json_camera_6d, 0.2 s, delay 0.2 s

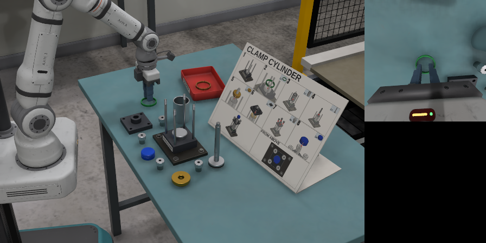R -121 -92 1848, -1 82 58, 44 52 -73, 18. Camera 1027, 0 -81 -58
{"arm": {"position": [-0.121, -0.092, 1.848], "rotation": [0.897, -0.251, 0.365, 0.443, 0.518, -0.732], "gripper": 0.018}}

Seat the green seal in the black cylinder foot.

{"arm": {"position": [-0.121, -0.081, 1.855], "rotation": [0.893, -0.258, 0.369, 0.450, 0.522, -0.724], "gripper": 0.031}}
